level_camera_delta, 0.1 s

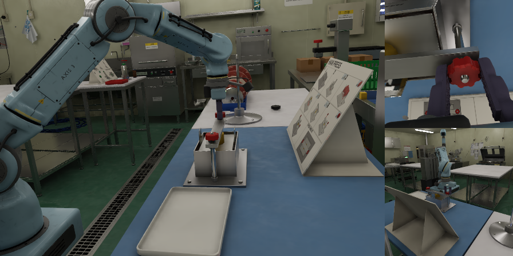R 67 230 961, 0 100 0, 8 0 100, 31. Camera 364, -2 27 96, 100 8 0

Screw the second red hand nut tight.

R499499500500511500491
